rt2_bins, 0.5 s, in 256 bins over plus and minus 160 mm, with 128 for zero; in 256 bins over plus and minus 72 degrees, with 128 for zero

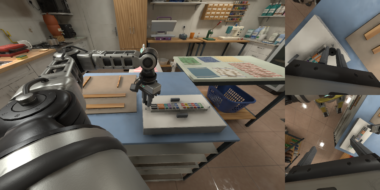R 279 -42 443, 0 0 -100, 0 100 0, 110. L 340 303 106, 0 0 -100, 2 100 0, 23. Base. Head 48 39. Camera 97 64 428, 52 58 -63, 74 -67 0

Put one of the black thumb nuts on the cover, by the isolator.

0 128 128 128 128 128 128 0 122 129 119 128 128 128 254 128 128 128 128 128
